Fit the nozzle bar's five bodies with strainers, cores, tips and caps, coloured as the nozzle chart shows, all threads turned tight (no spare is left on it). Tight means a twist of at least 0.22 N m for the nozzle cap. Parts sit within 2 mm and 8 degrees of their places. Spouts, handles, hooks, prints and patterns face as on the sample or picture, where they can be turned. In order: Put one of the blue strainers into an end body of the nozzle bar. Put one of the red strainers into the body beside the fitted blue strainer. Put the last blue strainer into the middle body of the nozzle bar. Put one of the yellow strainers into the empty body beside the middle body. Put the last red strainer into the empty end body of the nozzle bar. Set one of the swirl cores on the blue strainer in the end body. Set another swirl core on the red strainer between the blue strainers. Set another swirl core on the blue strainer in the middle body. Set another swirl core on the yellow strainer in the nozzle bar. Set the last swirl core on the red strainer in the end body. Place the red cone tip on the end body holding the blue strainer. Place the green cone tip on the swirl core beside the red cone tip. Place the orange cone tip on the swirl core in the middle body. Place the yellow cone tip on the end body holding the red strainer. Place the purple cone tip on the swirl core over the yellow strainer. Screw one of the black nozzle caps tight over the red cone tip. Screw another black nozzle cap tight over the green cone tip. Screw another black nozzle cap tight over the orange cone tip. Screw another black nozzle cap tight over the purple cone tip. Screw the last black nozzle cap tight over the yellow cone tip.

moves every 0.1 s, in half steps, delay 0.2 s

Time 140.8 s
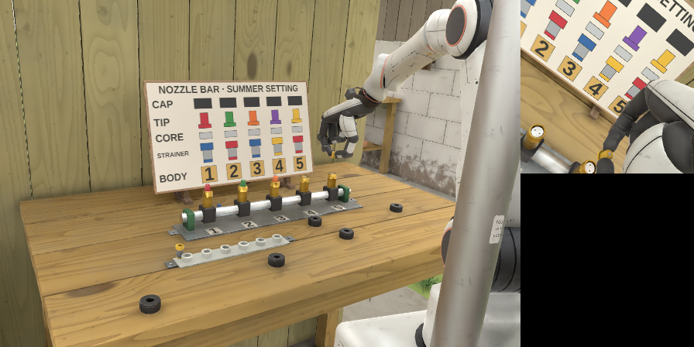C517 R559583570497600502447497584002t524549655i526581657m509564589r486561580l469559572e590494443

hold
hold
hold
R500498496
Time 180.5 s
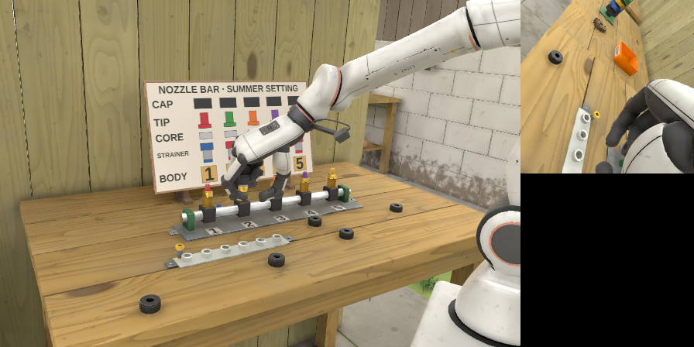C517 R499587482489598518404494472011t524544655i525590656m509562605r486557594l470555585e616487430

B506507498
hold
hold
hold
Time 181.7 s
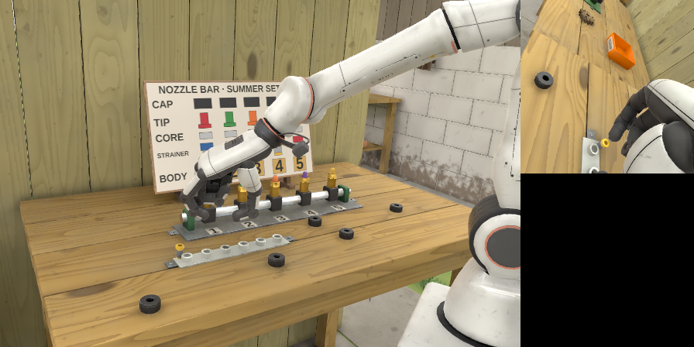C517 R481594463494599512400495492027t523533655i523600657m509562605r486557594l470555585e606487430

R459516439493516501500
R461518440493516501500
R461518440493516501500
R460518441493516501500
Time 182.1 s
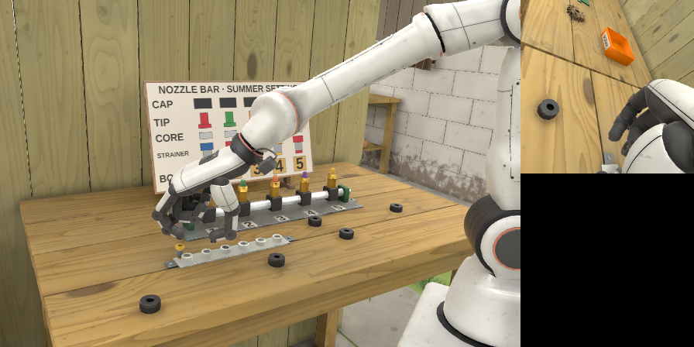C517 R471598449496600508400496506027t523533655i524600657m509562605r486557594l470555585e598488431

R458518441493518501500
R457520438493520501500
R463518445493516501500
R472514458495512502500
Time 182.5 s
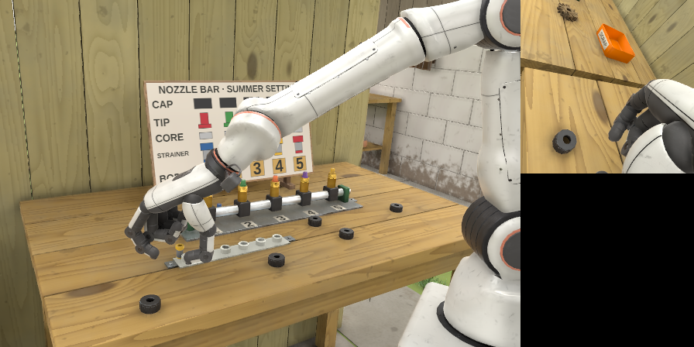C517 R463603437497600504402497517027t523533655i524600657m509562605r486557594l470555585e591489430

R486506477497508503500
R497500492
hold
hold
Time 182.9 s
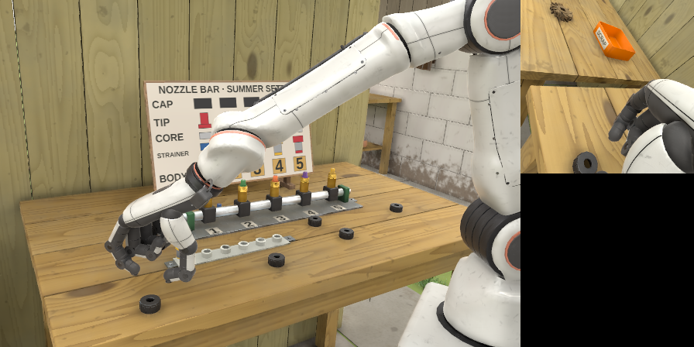C517 R458605428497600501403497526027t523533655i524600657m509562605r486557594l470555585e583491428

R500512500
R499528497498500499500
R499540497
R500540500
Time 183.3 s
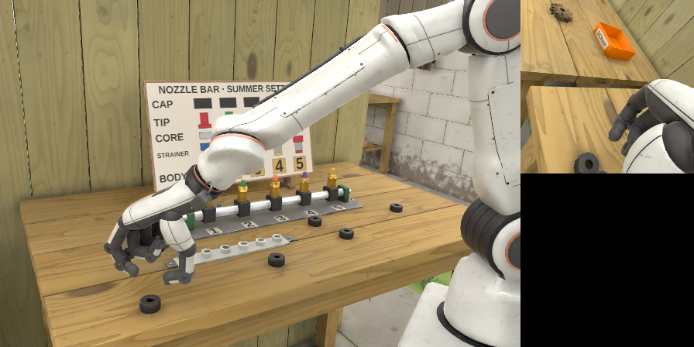C517 R457608428497600501403497525027t523533655i524600657m509562605r486557594l470555585e583491428

R502540501
R502534501t501506500i500497500
R502526501t501508500i501495500
R502514501i501495500
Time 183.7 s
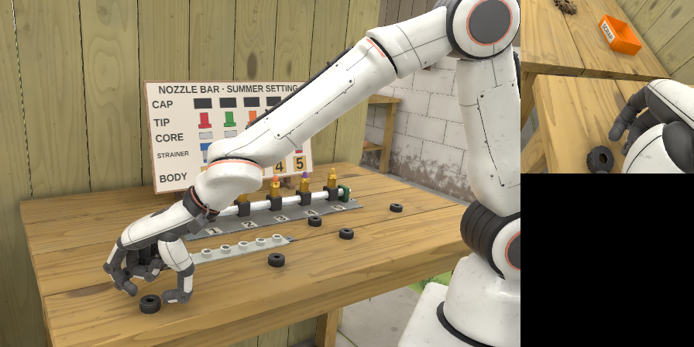C517 R457618428497600500403497525026t523533655i524600657m509562605r486557594l470555585e576494427

R504506502i500495500
Ri500495500
R501498503t500498500i500498500
Rt500499499i501497499m500500499r500500499l500500499
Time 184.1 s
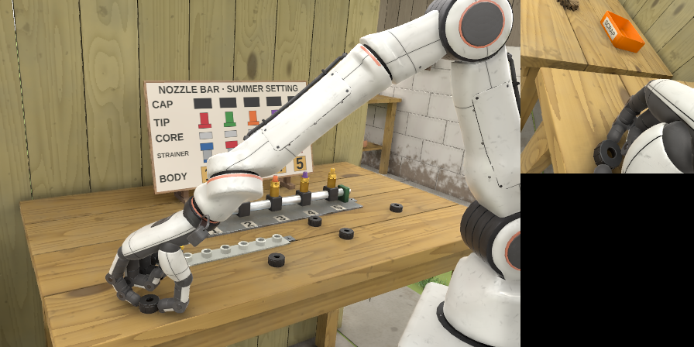C517 R457620428497600500403497525017t524540655i524594657m509562605r486557594l470555585e575494427

R502498501t500504498i501495497m500500496r500500496l500500497
Rt500508497i501493496m500500495l501500496
Ri501494497m500500495r500500496l501501496
Rt501509498i501492498m500500495r500500496l501501496
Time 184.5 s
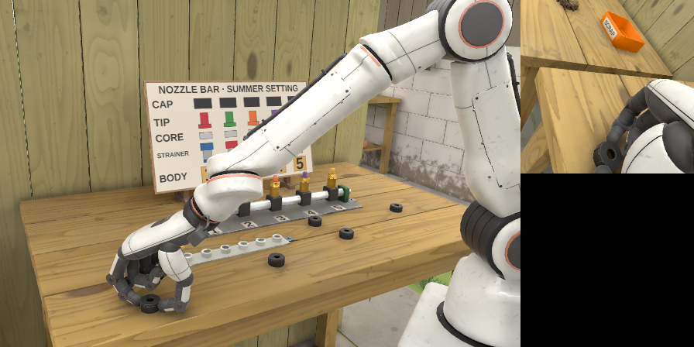C517 R457620428497600500403497525016t524540654i525592655m509562602r486557591l470555582e575494427

Rm500500496r500500496l501501496
Rm500500496r499501496
Rm500500496r499501496l500501497
R499498502t501508497m500500496r499501496l500501497
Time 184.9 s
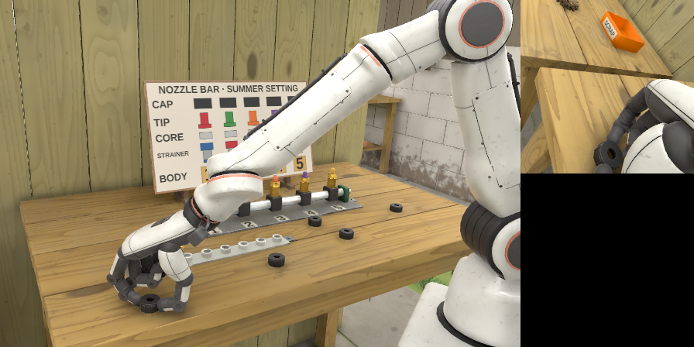C517 R457620428497600500403497525015t524541654i524591656m509562596r486557586l471556577e575494427

Rm500500496r500501496l500501497
Rm500501496l500501497
hold
Rm500502498r499502498l500501499
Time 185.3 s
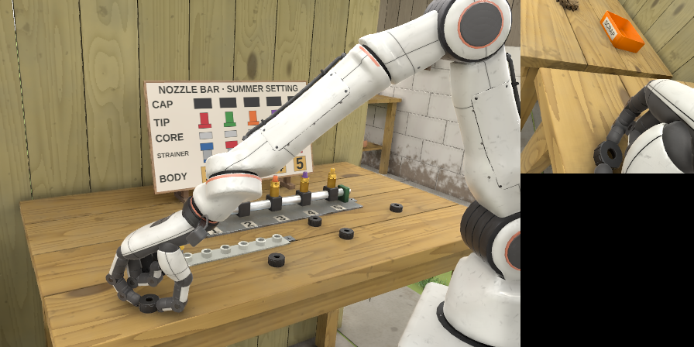C517 R457620428497600500403497525015t524541654i524592656m509562591r486558581l470558574e575494427

R504486502
R504468502500498500500
R506452518r500502499
R511446546
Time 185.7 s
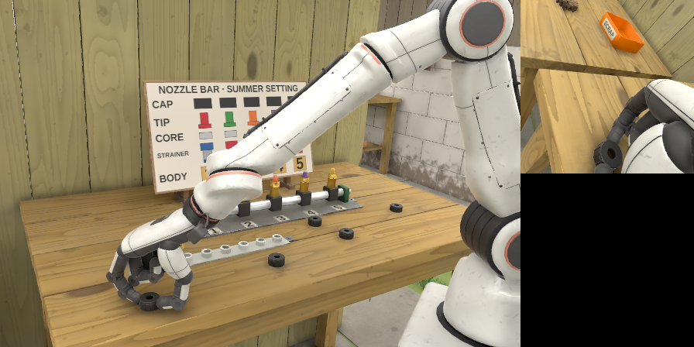C517 R457617428497600500403497525016t524541654i524592656m509564589r485560580l469559573e577493428

R514448569
R516454585
R518458590
R519456593
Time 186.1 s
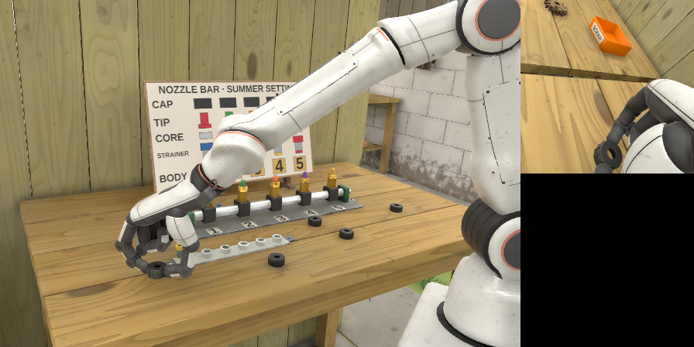C517 R459607439497600500403497525016t524541654i524592656m509564589r486561579l469559572e582491430

R517456592
R517456592
R518458590
R518458590
